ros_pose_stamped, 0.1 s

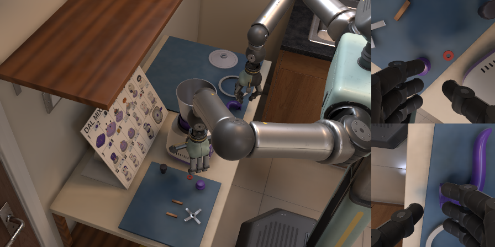R 397 -236 92, 0 -1 -100, 98 20 0, 20, tips 0 -20 145, 23 18 146, 0 18 147, -23 18 146. L 486 205 134, 0 0 -100, 60 -80 0, 20, tips 0 19 144, 23 -18 146, 0 -18 146, -23 -18 146. Base. Camera 289 1053 1291, 18 -65 -74, -95 -32 5
right_pose: {position: {x: 0.3972, y: -0.2357, z: 0.0923}, orientation: {x: 0.633, y: 0.774, z: -0.003, w: 0.004}}
right_gripper: {position: 0.0200}
right_thumb: {thumb_x: 0.0000, thumb_y: -0.0201, thumb_z: 0.1448}
right_index: {index_x: 0.0230, index_y: 0.0179, index_z: 0.1465}
right_middle: {middle_x: 0.0000, middle_y: 0.0176, middle_z: 0.1468}
right_ring: {ring_x: -0.0230, ring_y: 0.0176, ring_z: 0.1463}
left_pose: {position: {x: 0.4856, y: 0.2047, z: 0.1344}, orientation: {x: -0.950, y: -0.314, z: 0.000, w: 0.000}}
left_gripper: {position: 0.0198}
left_thumb: {thumb_x: 0.0000, thumb_y: 0.0192, thumb_z: 0.1441}
left_index: {index_x: 0.0230, index_y: -0.0182, index_z: 0.1462}
left_middle: {middle_x: 0.0000, middle_y: -0.0182, middle_z: 0.1462}
left_ring: {ring_x: -0.0230, ring_y: -0.0181, ring_z: 0.1463}
base: {forward: 0.0000, left: 0.0000, turn_left: 0.000}

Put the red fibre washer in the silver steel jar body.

right_pose: {position: {x: 0.3972, y: -0.2364, z: 0.0921}, orientation: {x: 0.633, y: 0.774, z: -0.003, w: 0.003}}
right_gripper: {position: 0.0202}
right_thumb: {thumb_x: 0.0000, thumb_y: -0.0200, thumb_z: 0.1449}
right_index: {index_x: 0.0230, index_y: 0.0173, index_z: 0.1467}
right_middle: {middle_x: 0.0000, middle_y: 0.0179, middle_z: 0.1469}
right_ring: {ring_x: -0.0230, ring_y: 0.0171, ring_z: 0.1463}
left_pose: {position: {x: 0.4918, y: 0.1975, z: 0.1285}, orientation: {x: -0.988, y: -0.152, z: -0.001, w: -0.002}}
left_gripper: {position: 0.0124}
left_thumb: {thumb_x: 0.0000, thumb_y: 0.0151, thumb_z: 0.1427}
left_index: {index_x: 0.0230, index_y: -0.0158, index_z: 0.1452}
left_middle: {middle_x: 0.0000, middle_y: -0.0158, middle_z: 0.1452}
left_ring: {ring_x: -0.0230, ring_y: -0.0157, ring_z: 0.1453}
base: {forward: -0.0001, left: -0.0001, turn_left: 0.000}
